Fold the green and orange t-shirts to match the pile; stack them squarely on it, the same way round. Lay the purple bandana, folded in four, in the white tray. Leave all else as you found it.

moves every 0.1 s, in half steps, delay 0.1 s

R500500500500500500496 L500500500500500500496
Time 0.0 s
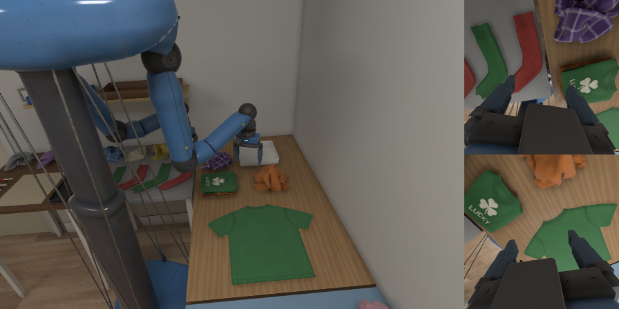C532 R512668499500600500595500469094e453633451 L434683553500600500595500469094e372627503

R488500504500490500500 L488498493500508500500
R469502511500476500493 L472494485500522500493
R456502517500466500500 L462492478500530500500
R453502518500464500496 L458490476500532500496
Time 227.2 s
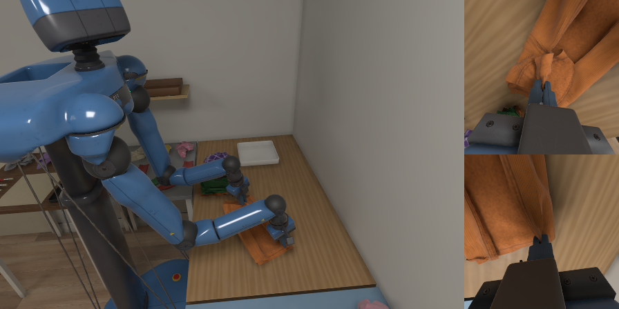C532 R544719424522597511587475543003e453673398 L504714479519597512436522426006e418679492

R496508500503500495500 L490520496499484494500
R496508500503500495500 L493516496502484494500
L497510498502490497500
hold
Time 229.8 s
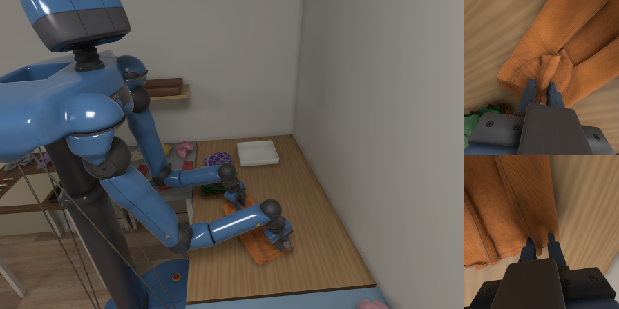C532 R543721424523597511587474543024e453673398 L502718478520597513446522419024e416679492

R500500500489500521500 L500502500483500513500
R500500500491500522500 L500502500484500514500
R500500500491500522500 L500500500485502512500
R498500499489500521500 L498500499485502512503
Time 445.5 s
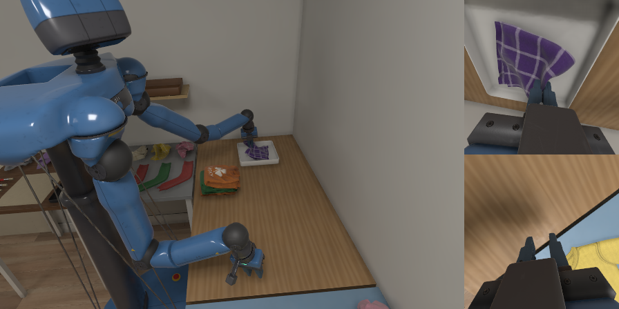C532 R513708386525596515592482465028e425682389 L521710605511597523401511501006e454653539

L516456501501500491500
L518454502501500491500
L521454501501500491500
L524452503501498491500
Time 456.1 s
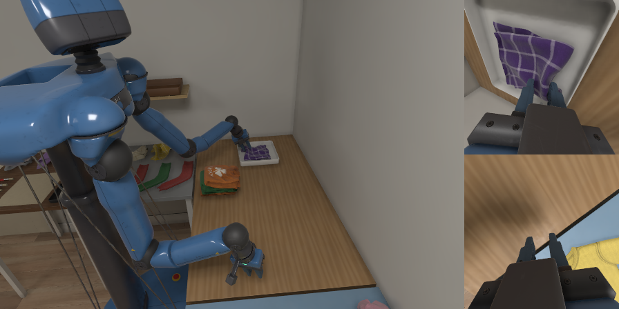C532 R513708386525596515592482465028e425682389 L515713603539589525408540501028e437668531

L485484498
L485478498500500500504
L485474498
L489472498500500500509
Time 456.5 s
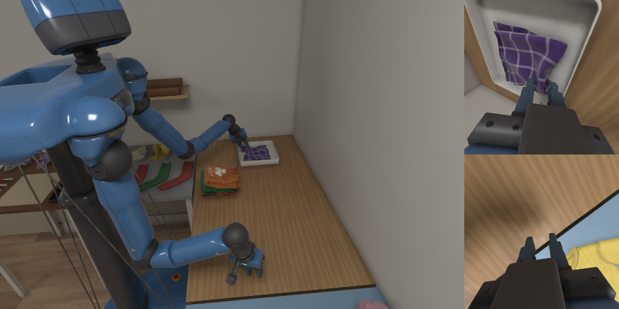C532 R513708386525596515592482465028e425682389 L512710603539589525408540501029e435669530

L495472497502498501500
L498470496503496502506
L500466496506496502500
L502464494506498502506
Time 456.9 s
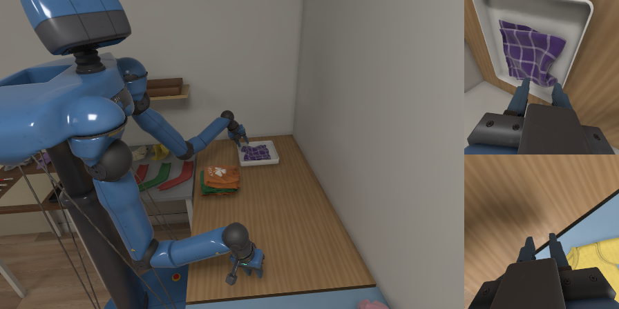C532 R513708386525596515592482465028e425682389 L511704602538589527408539501043e435669530

L500460493504498500500
L498456492504496500505
L499454490505496503500
L501452487505498503506
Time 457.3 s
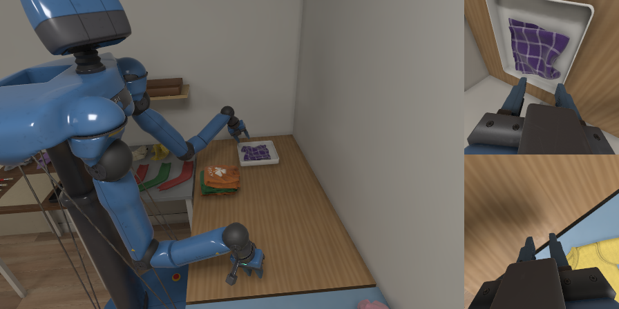C532 R513708386525596515592482465028e425682389 L510695601536588532408538500054e436670529

L501450487506498502500
L500452488504496500500
L500468493
hold
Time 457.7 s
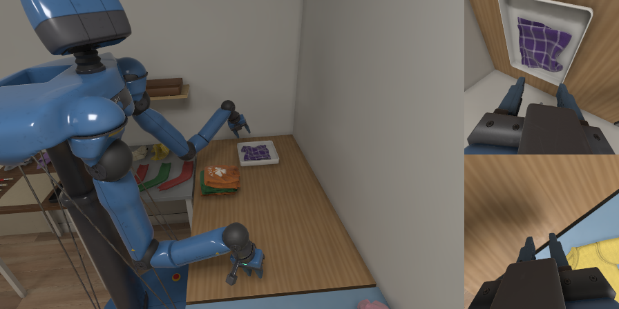C532 R513708386525596515592482465028e425682389 L511684598534587536407537499060e438669528

hold
hold
hold
L497526501500500507488
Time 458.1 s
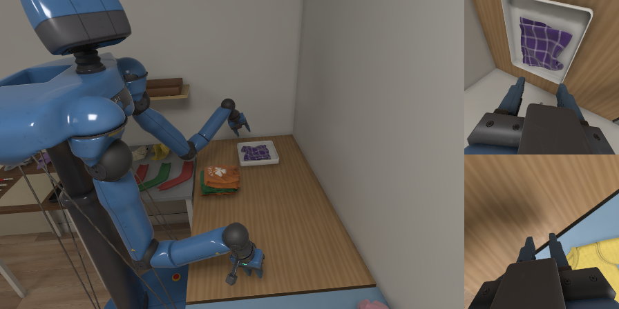C532 R513708386525596515592482465028e425682389 L511683598534587536407537499060e438669528

L497554501499498516476
L496562502500496519500
L496558502498496518464
L496554502498498518500
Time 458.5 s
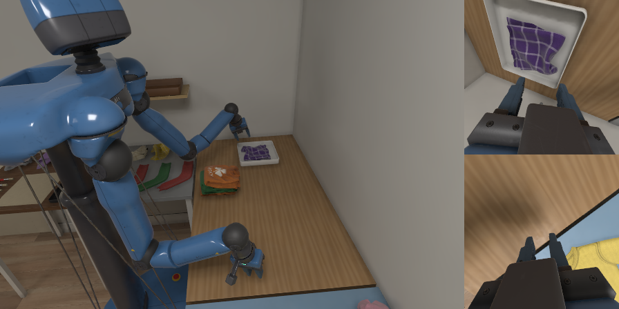C532 R513708386525596515592482465028e425682389 L510692598525590536404528498060e439668528

L495550504499498516465
L493548503499496516500
L493546503498496518481
L496542502498498518500
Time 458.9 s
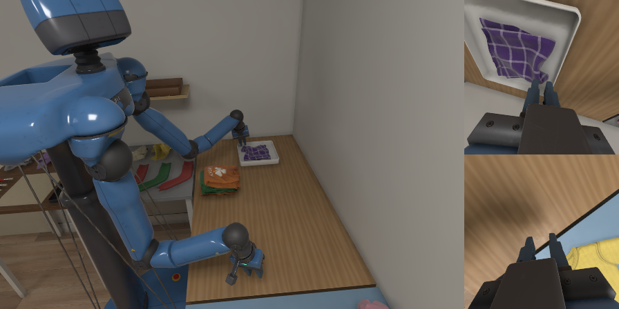C532 R513708386525596515592482465028e425682389 L509704599512593535401515495013e442667528

L497540505499498516500
L497540505501498510500
L498538506
L498536506
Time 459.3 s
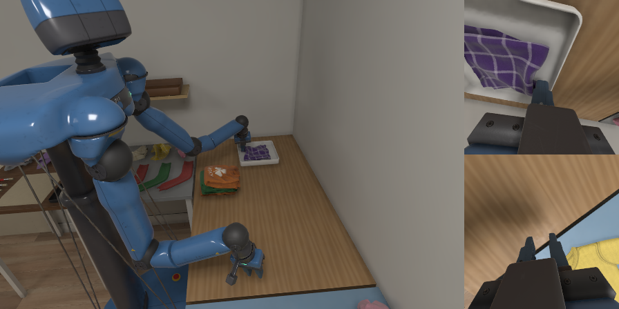C532 R513708386525596515592482465028e425682389 L508715600501594535400503493000e445664530

L498534506
L499526509
L499518509
L499508509
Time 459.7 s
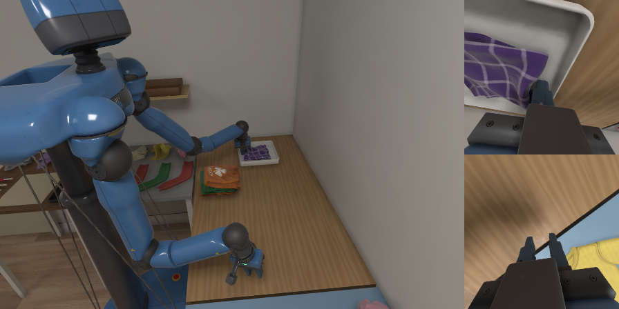C532 R513708386525596515592482465028e425682389 L508722602501594535400504493000e446664531

L500500512
L500498512
L500498512
L499500513
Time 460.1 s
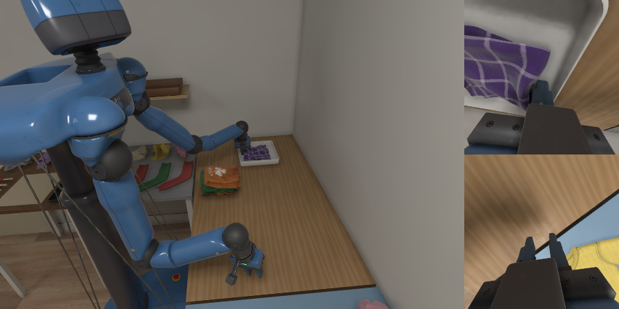C532 R513708386525596515592482465028e425682389 L508722604501594535400504493000e446662533

L499500513
L498498515
L498498518
L498500518
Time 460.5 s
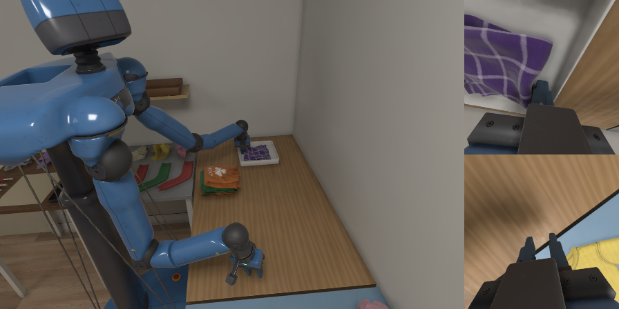C532 R513708386525596515592482465028e425682389 L508722607501594535400504493000e447661535

L498500518
L498500518
L500498519
L499498521
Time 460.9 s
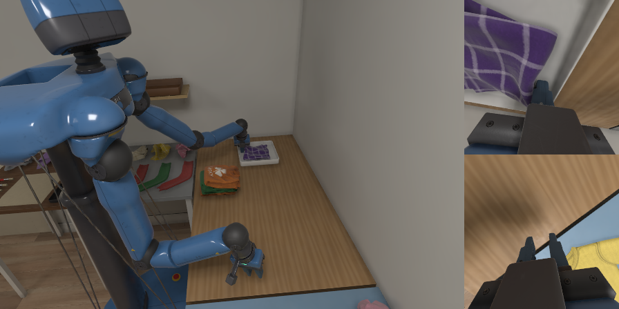C532 R513708386525596515592482465028e425682389 L507722611501594535400504493000e448658538

L498498522
L498498522
L497500519
L499500513
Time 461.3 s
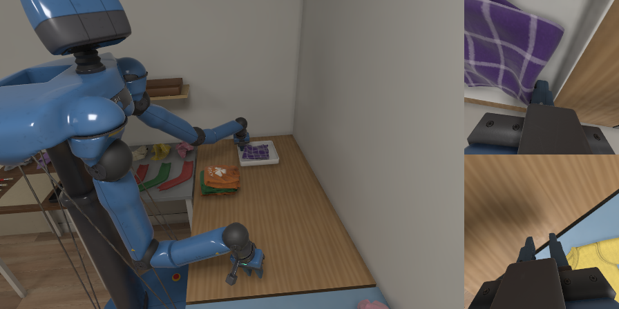C532 R513708386525596515592482465028e425682389 L507722616501594535400504493000e450655541

hold
L500498500
hold
hold
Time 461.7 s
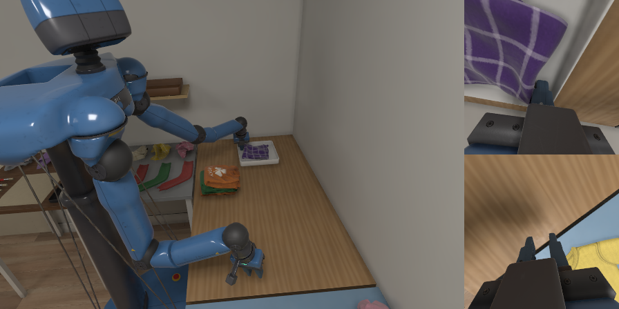C532 R513708386525596515592482465028e425682389 L507722617501594535400504493000e450654542

L498488496
L497476493
L498470489
L498470489
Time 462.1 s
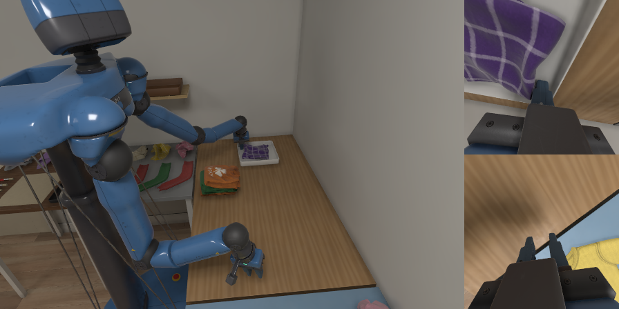C532 R513708386525596515592482465028e425682389 L507720617501594535400504493000e449656541

L500470488
L501472487500500500510
L501470487499500497509
L502470485499500494516
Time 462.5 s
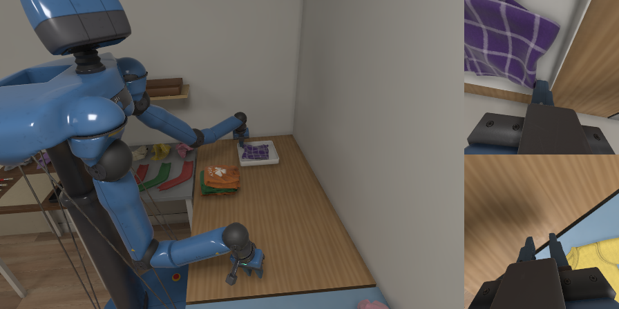C532 R513708386525596515592482465028e425682389 L507713614501594535400504493000e448658538

L505470482500502493500
L505470482502502494514
L506470480502502494500
L507470478500500493524
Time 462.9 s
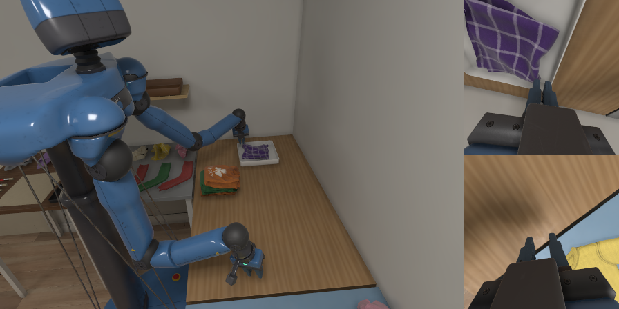C532 R513708386525596515592482465028e425682389 L507706610506593535401509494008e446661536

L508470477500500493500
L507470474500502493508
L508468472500502493500
L509470475
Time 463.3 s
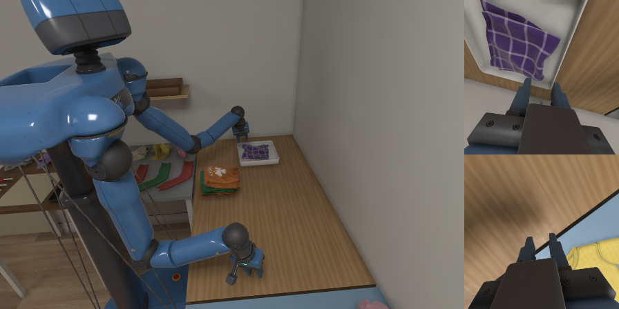C532 R513708386525596515592482465028e425682389 L509700605512593536401514495040e444664532

L505484484499500497500
hold
L500500500
hold
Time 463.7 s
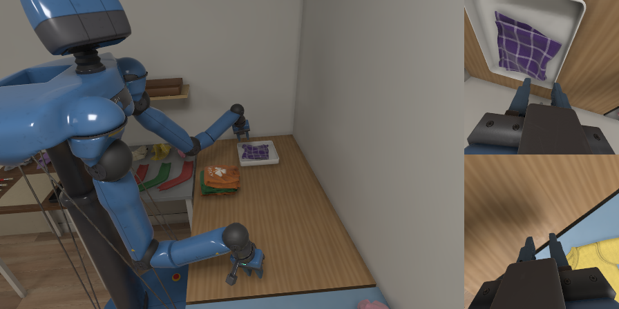C532 R513708386525596515592482465028e425682389 L510696601514592535402517495040e444665531

L500502500500500500490
L500520493496500502500
L501538487491500506480
L502544485487500509500
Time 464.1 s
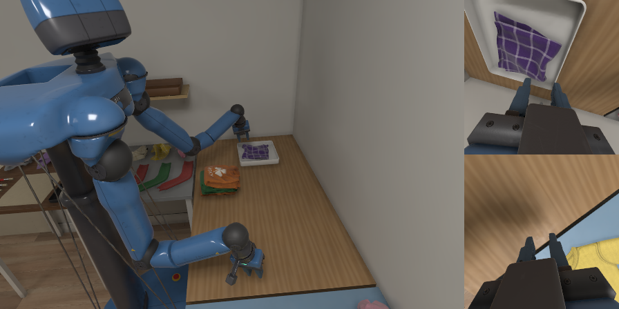C532 R513708386525596515592482465028e425682389 L510697601514593534401516495033e444665531

L502542485487500509490
L500542486487500509500
L500538488489500507490
L499532490489498507500
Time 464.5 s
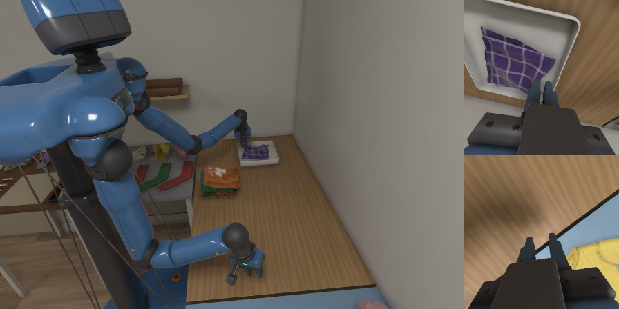C532 R513708386525596515592482465028e425682389 L511707598507597525401509494010e446663532

L498532492490498508500
L499530497494500506500
L502528501
L501528503
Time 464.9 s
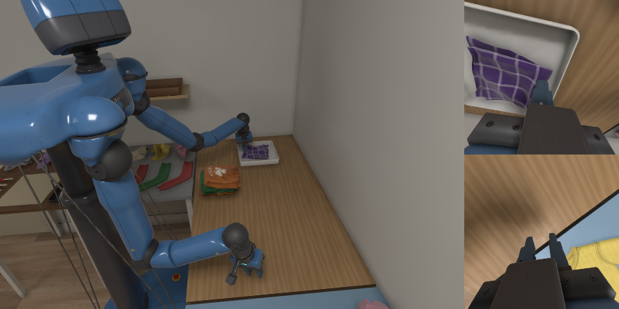C532 R513708386525596515592482465028e425682389 L511716596502598518400503493000e448660534

L501526503
L501524503
L501520503
L499514502
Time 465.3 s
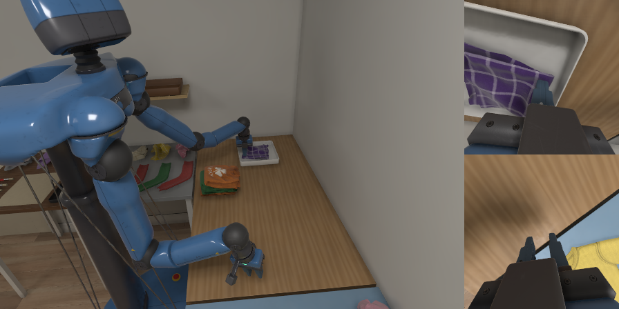C532 R513708386525596515592482465028e425682389 L511721597502598518400503493000e449660535

L499510502
hold
hold
L500502500
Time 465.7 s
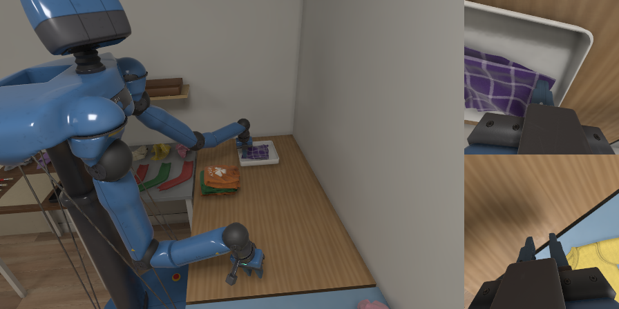C532 R513708386525596515592482465028e425682389 L511723597502598518400503493000e449660535

L501502498
hold
L500502496
L502502494
L503502492
L502502489
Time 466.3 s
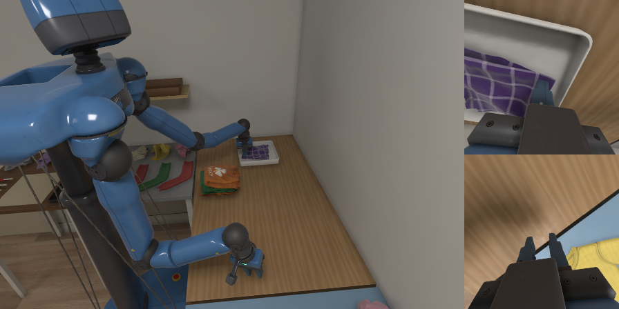C532 R513708386525596515592482465028e425682389 L511723596502598518400503493000e449660534

L503502488
L503502488
L502502485
L502502485
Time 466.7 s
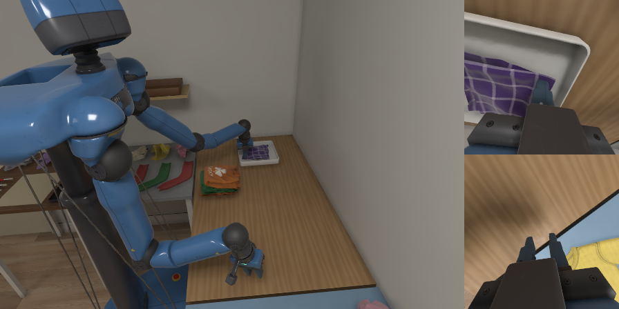C532 R513708386525596515592482465028e425682389 L512723594502598518400503493000e449661532

L503502483
L505502482
L503500483
L502502489
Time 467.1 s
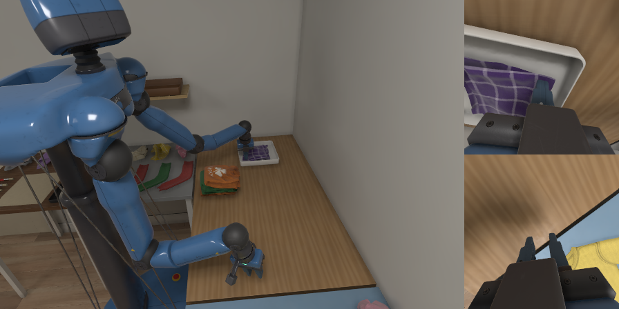C532 R513708386525596515592482465028e425682389 L513723590502598518400503493000e448662530

hold
hold
hold
L501492498
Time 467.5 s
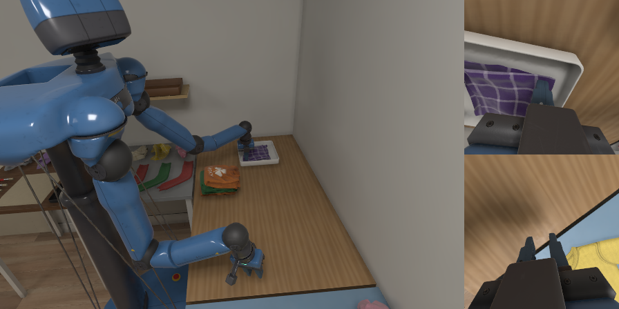C532 R513708386525596515592482465028e425682389 L513723589502598518400503493000e448662530

L499484497
L499478497
L498476499
L498474499
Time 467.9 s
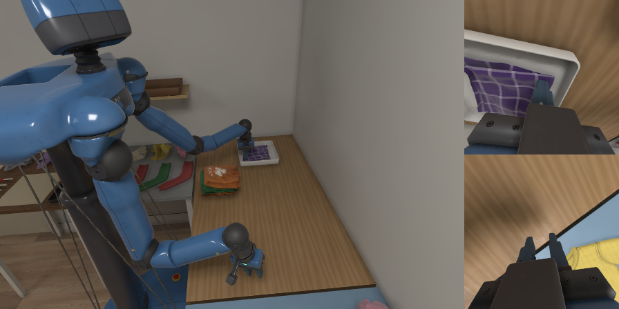C532 R513708386525596515592482465028e425682389 L513720589502598518400503493000e448663530

L498472499500500500512
L499470502503500495500
L500468504506500490523
L500466507507502488500
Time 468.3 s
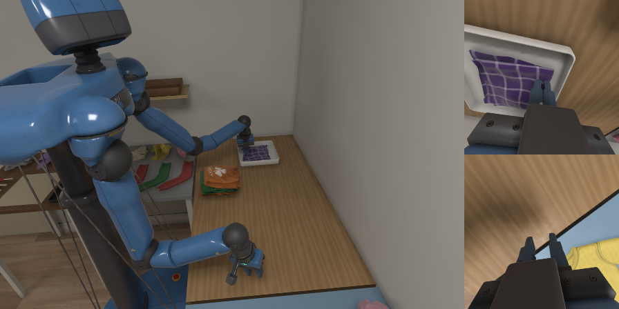C532 R513708386525596515592482465028e425682389 L513712589506598521401507493019e446664529

L500464507507502488516
L499462509509500489500
L498460511509500489511
L497458512507502488500
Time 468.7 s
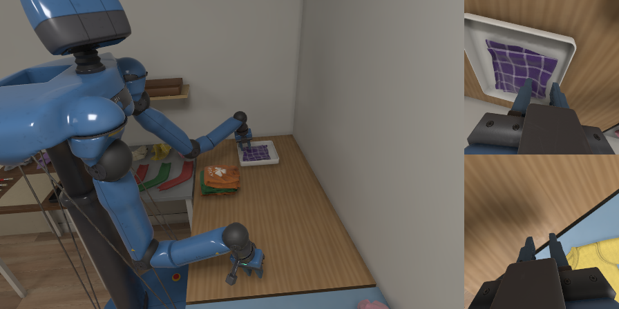C532 R513708386525596515592482465028e425682389 L513704591514595527402517495046e443667527

L496456514507502488512
L494454513509500489500
L493450515509500489512
L494448517507500488500
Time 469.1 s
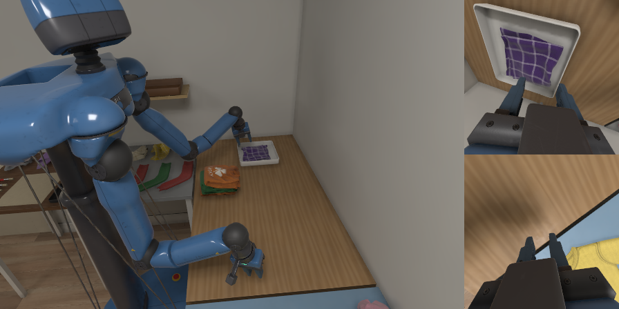C532 R513708386525596515592482465028e425682389 L512694594523591533403526497070e440668527

L495450518506500490500
L498470511
L500490504501500498500
hold
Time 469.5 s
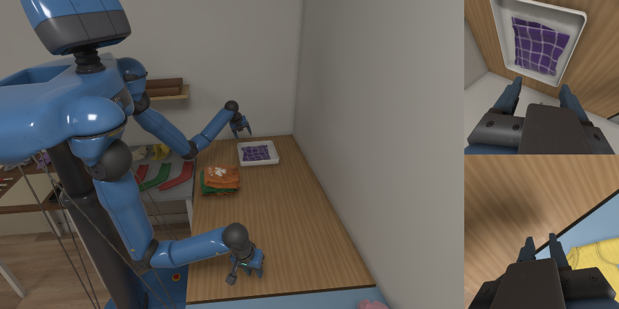C532 R513708386525596515592482465028e425682389 L511687596527589536405530498070e440668528

hold
R500496500500498500518 L491496487501502498506
R500494500500498500534 L484490476501502498512
R498492499 L482488472501500498500
